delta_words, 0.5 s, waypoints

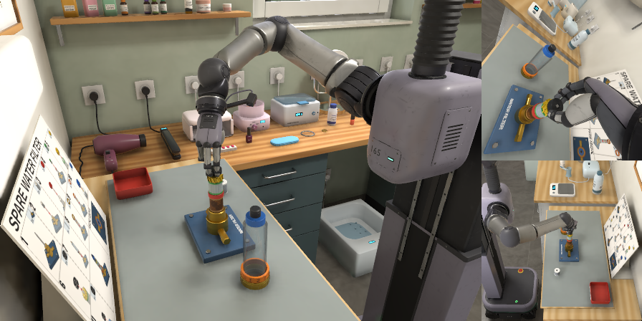R -58 344 652, 0 100 1, -11 1 -99, 21, tips 13 22 104, 20 55 105, 5 56 105, -9 36 47. Base. Camera 533, 0 45 89, 100 1 0

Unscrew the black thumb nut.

R left 1 up 1 away 1 tipnear 1 ccw 72 tipright 1 close 15t500521493i499491497m500490496r500499501 B500500500
